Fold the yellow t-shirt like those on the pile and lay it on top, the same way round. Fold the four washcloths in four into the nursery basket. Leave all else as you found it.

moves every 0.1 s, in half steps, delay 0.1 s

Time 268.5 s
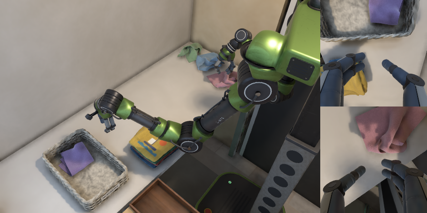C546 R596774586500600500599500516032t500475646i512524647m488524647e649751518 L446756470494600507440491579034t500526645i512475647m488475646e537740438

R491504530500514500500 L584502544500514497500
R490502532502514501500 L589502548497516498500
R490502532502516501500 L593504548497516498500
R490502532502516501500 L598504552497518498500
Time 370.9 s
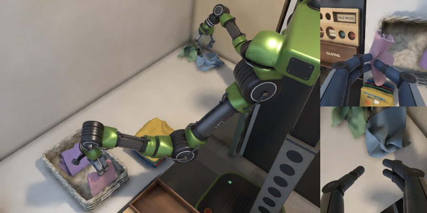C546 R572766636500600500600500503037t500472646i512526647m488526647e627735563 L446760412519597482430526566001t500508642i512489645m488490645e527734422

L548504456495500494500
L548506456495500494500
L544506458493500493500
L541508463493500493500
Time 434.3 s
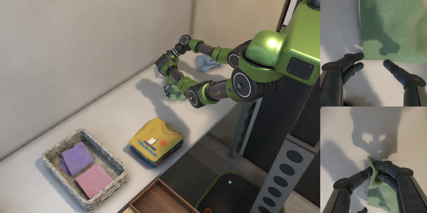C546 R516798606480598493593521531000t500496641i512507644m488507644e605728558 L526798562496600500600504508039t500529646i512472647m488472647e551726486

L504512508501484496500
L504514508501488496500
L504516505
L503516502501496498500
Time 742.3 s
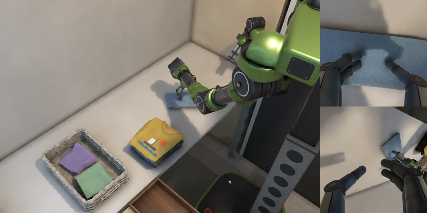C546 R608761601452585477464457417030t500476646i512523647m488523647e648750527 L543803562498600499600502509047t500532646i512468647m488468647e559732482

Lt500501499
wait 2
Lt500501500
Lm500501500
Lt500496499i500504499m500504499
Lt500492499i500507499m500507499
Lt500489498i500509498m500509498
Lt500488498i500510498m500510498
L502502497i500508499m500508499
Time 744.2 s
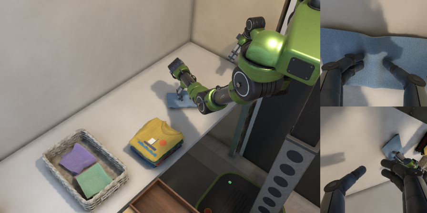C546 R608761601452585477464457417030t500476646i512523647m488523647e648750527 L543804562498600499600502509038t500528646i512473647m488473647e559733482

Lt500492498i500506499m500506499
Lt500492498i500506499m500507499
Lt500490497i500508498m500508498
Lt500491497i500507498m500508498
Lt500494499i500505499m500506499
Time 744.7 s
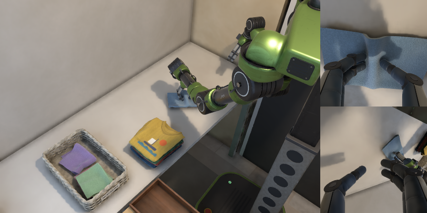C546 R608761601452585477464457417030t500476646i512523647m488523647e648750527 L543804562498600499600502509024t500520644i512478646m488478646e559733482

Lt500498500m500503500
hold
Lm500502500
hold
Lt500498500i500503500m500503500
Lt500493498i500507499m500506498
Lt500488496i500510497m500510497
Lt500485494i500513496m500512496
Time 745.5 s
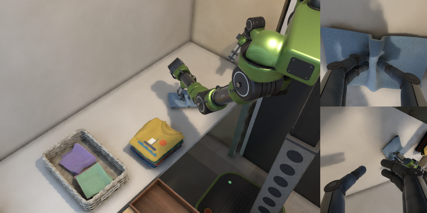C546 R608761601452585477464457417030t500476646i512523647m488523647e648750527 L543804562498600499600502509013t500515643i512483645m488484645e559733482

Lt500485494i500513496m500512496
hold
Lt500486494i500511497m500513496
Li500511496
Lt500483492i500513495m500516494
Lt500482491i500514494m500517493
Lt500480489i500516493m500519492
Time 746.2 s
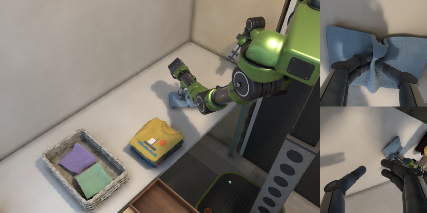C546 R608761601452585477464457417030t500476646i512523647m488523647e648750527 L543804562498600499600502509003t500510642i512490644m488488645e559733482

Lt500478487i500518492m500521490
Lt500477487
Lm500521490
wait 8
L501498498
L501494498499502502500
L501484498500502503500
L500476497501502506500
L498466499500500507500
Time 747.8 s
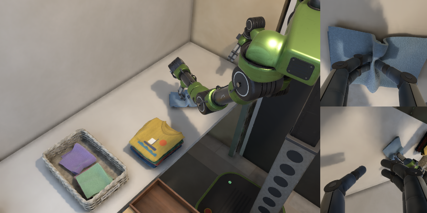C546 R608761601452585477464457417030t500476646i512523647m488523647e648750527 L543803562497600499600503508003t500509642i512490644m488488645e560733482

L498462499499500509500
L498456499499500512500
L498454499499500512500
L498454499499500512500
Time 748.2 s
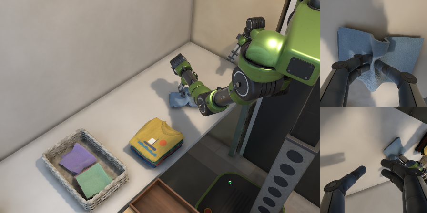C546 R608761601452585477464457417030t500476646i512523647m488523647e648750527 L543797562492600499599508508003t500509642i512490644m488487645e561734481

L498456499499500512500
L497458498498500513500
L495460497498500516500m500522490
L492462497498500520500
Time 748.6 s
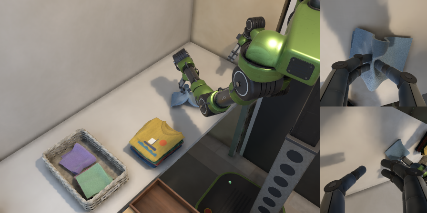C546 R608761601452585477464457417030t500476646i512523647m488523647e648750527 L542790562486599498599515508003t500509642i512490644m488487645e562735480

L490462498497502522500t500477487
L485462497497502525500i500519491
L482460497497502525500
L478462497498502528500
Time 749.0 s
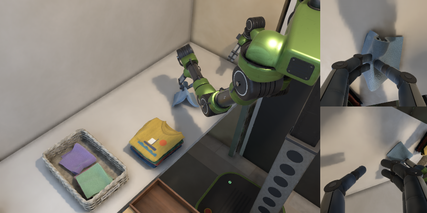C546 R608761601452585477464457417030t500476646i512523647m488523647e648750527 L540784562474597497596526507003t500508642i512490644m488487646e564735481

L475462494498502528500
L472464495498502528500m500523489
L470464494498504528500
L469466493499504526500
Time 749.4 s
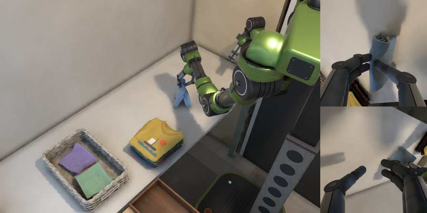C546 R608761601452585477464457417030t500476646i512523647m488523647e648750527 L536779561461592496592539506003t500508642i512489645m488487646e566735481

L466466493500504524500
L461468490501504523500
L455468488502506521500
L445468484502508521500
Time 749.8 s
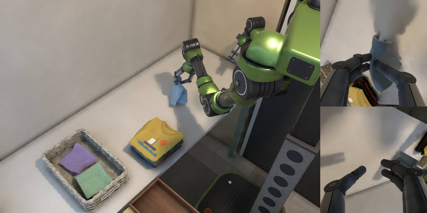C546 R608761601452585477464457417030t500476646i512523647m488523647e648750527 L530773561450586497586551504002t500508641i512489645m488487646e566735481

L438468481502510521500
L427470475504514522500
L420470471504518522500
L411472467504516522500i500521490
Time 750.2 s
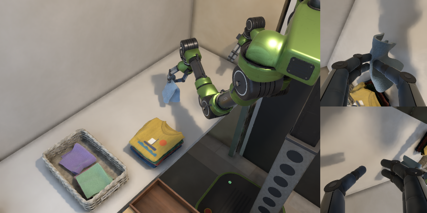C546 R608761601452585477464457417030t500476646i512523647m488523647e648750527 L520769558440580502580560500002t500507641i512489645m488487646e565736479

L405470465502516521500
L402472463501520520500
L400474461500526517500
L398476460498528516500m500524488
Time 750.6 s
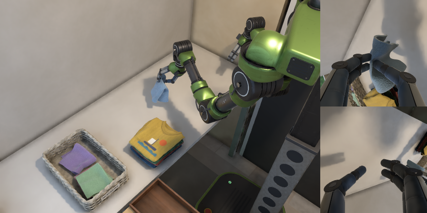C546 R608761601452585477464457417030t500476646i512523647m488523647e648750527 L506764553433573509573568494002t500507641i512489646m488487646e563738474

L399478459498526513500
L401482460498524510500
L404486459499522509500
L407488459498520506500
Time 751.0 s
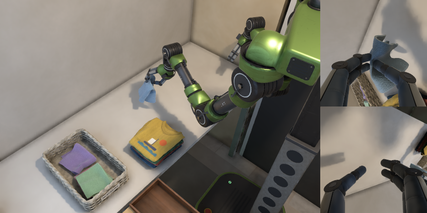C546 R608761601452585477464457417030t500476646i512523647m488523647e648750527 L490761548430569518567572483002t500507641i512488646m488487646e558739471

L405490458499520504500
L402490455499520504500
L397490452499520502500
L394490450499522502500
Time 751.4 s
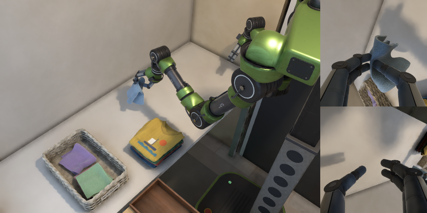C546 R608761601452585477464457417030t500476646i512523647m488523647e648750527 L475759542431568525563574476002t500507641i512488646m488487646e553739468

L390490447498522499500
L391492446498522499500
L391492446497522498500
L394492445498522496500
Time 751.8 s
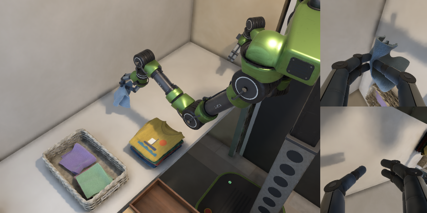C546 R608761601452585477464457417030t500476646i512523647m488523647e648750527 L459758534435568532561573468002t500507641i512488646m488488646e545736466

L398492448498522496500
L405494450498520496500
L413494456500518497500
L426496460500514497500
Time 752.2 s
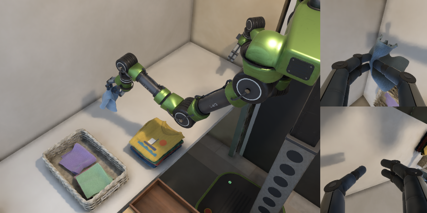C546 R608761601452585477464457417030t500476646i512523647m488523647e648750527 L444757527440570539558571460002t500507641i512488646m488488646e535732464

L436496465500512497500
L452496474498510499500
L467496481498508499500
L481498489t500478487
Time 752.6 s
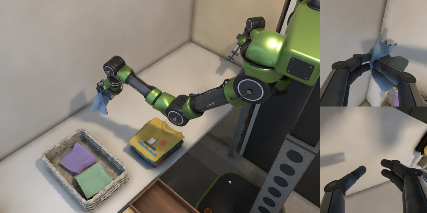C546 R608761600452585477464457417030t500476646i512523647m488523647e648750527 L434757522444571542556570457001t500507641i512488646m488488646e527727463

hold
L498498496
Li500522489
hold
hold
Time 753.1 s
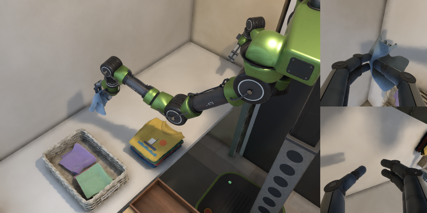C546 R608761600452585477464457417030t500476646i512523647m488523647e648750527 L432757521445571543556570455001t500507641i512488646m488488646e525726463

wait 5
R501506498 L501506498
R501520498e500518500 L501520498e500518500
R501540498e500536500 L501540498e500536500
R501560498e500552497 L501558498e500552500
R501566498e501558496 L501566498e500558500
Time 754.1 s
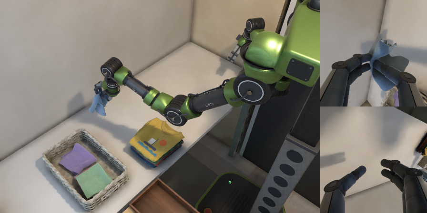C546 R608764600452585477464457417030t500476646i512523647m488523647e648752527 L432759521445571543556570455001t500507641i512488646m488488646e525728463

R501564498e500558497 L501564498e500558500
R501560498e500558500 L503560500e500558500
R503558500e499558502 L503556500e500558500
R503550500e498558506 L503548500e497556500
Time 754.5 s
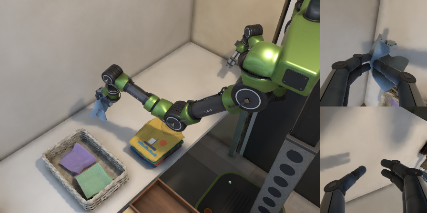C546 R608773600452585477464457417030t500476646i512523647m488523647e648761526 L432769521445572543556570455001t500507641i512488646m488488646e525737463

R503536500e497548508 L501534498e497544500
R501518498
hold
hold
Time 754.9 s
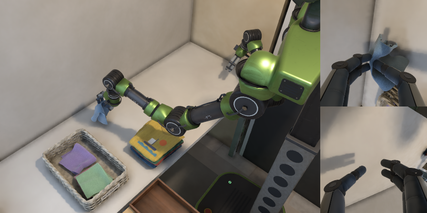C546 R608780601452585477464457417030t500476646i512523647m488523647e648769527 L432775521445572543556570455001t500507641i512488646m488488646e525744463

hold
hold
hold
L494498498
L484498498502502501500
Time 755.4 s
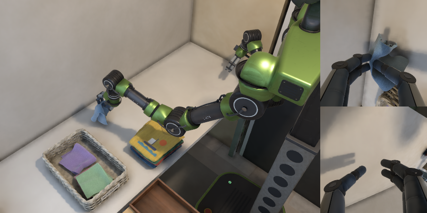C546 R608780600452585477464457417030t500476646i512523647m488523647e648769527 L432775521445571543556570455001t500507641i512488646m488488646e525744463

L466494496503502502500
L452494495505504503500
L435492491505504503500
L426488487505504506500
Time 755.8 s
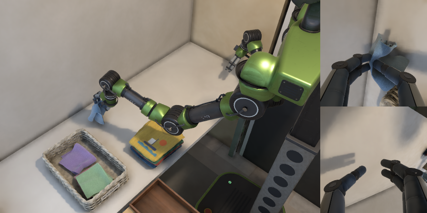C546 R608780600452585477464457417030t500476646i512523647m488523647e648769527 L427775521445570545555571456001t500507641i512488646m488488646e523742463

L418490481505504506500
L418490477507506507500
L421490469507506507500
L430492463507506507500
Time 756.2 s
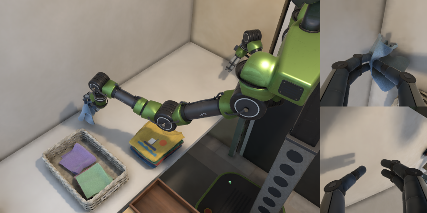C546 R608780600452585477464457417030t500476646i512523647m488523647e648769527 L414773518444567548552574457001t500507641i512488646m488488646e515735462

L437494454507504507500
L442498447507504507500
L444500441506504509500
L443500435506504509500
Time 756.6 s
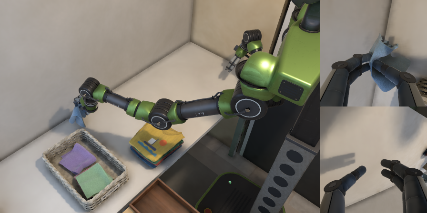C546 R608780600452585477464457417030t500476646i512523647m488523647e648769527 L404773512443563552548577458001t500507641i512488646m488488646e509729459

L442502433506504509500
L442502433507504507500
L446500438507502507500
L451500441507502507500
